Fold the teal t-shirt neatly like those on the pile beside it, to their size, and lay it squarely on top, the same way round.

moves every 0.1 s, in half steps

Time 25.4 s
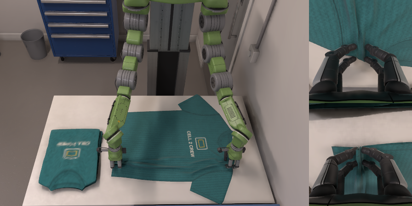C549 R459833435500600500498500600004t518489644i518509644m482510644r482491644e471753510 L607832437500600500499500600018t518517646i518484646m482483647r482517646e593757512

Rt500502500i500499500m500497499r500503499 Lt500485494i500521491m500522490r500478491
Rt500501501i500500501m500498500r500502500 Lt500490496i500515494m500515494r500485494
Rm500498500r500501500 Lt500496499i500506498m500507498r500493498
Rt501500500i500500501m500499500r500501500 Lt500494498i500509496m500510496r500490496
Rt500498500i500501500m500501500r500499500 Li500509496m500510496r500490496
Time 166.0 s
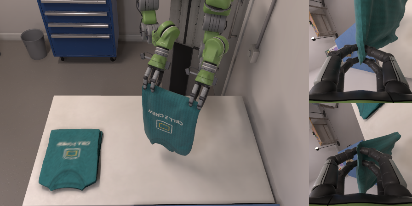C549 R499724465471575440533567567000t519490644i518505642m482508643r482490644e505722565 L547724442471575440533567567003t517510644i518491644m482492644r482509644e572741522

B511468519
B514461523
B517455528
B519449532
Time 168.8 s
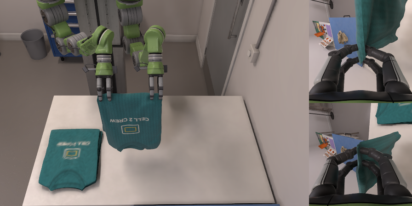C549 R453724449503575433497567574000t519490644i518505642m482508643r482490644e410722539 L506724452503575433497567575003t517510644i518492644m482493643r482509644e489741534

hold
hold
hold
hold
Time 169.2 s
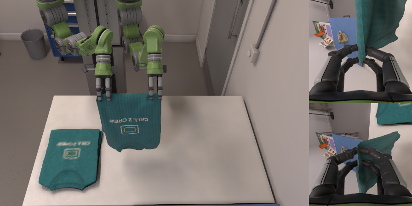C549 R453724449504575433497567574000t519490644i518505642m482508643r482490644e410722539 L506724452503575433497567575003t517510644i518492644m482493643r482509644e489741534

hold
L496498502
hold
hold
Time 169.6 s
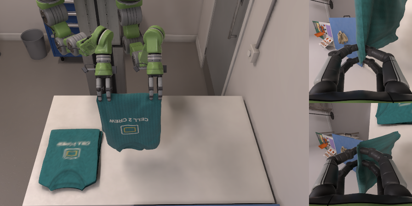C549 R453724449503575433497567574000t519490644i518505642m482508643r482490644e410722539 L506724452503575434497567575003t517510644i518492644m482493643r482509644e489741534

hold
hold
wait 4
R494498502 L496498502
R492498500 L492498500498498502500
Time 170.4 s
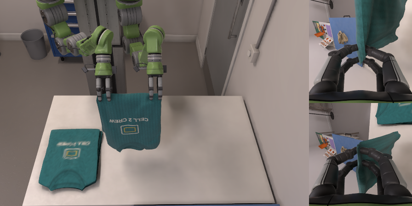C549 R453724449503575433497567574000t519490644i518505642m482508643r482490644e410722539 L506724452503575434497567575003t517510644i518492644m482493643r482509644e489741534

R488498496 L488496496
R484498492 L484496492
R478498487 L478496487
R474498483 L474498483500500500500
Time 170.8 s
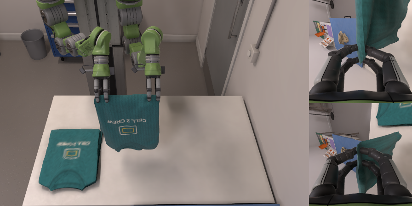C549 R451724447503575433497567574000t519490644i518505642m482508643r482490644e409722538 L504724450503574433496567574003t517510644i518492644m482493643r482509644e488741533

R468498479 L468498481
R463498475498500502500 L465498477
R459498473 L459498473
R455498469 L455496469
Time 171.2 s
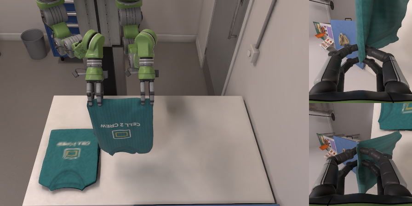C549 R443724441503574433496567574000t519490644i518505642m482508643r482490644e406722535 L496724444503574433496567574003t517510644i518492644m482493643r482509644e484740529

R451498465 L451498465498500500500
R445500463 L445498461
R441498459 L441498459
R437500457498500498500 L437498457
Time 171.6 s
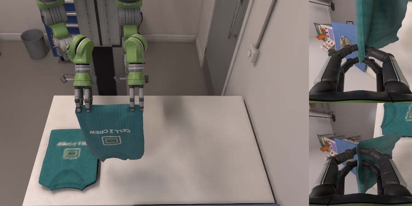C549 R432724432503574433496567574000t519490644i518505642m482508643r482490644e401722531 L485724435503574433496567574003t517510644i518492644m482493643r482509644e478738524

R435500456 L437498457
R435500456498500500500 L435500456496500500500
R435498456 L435498456
R435500458498500500500 L437500457
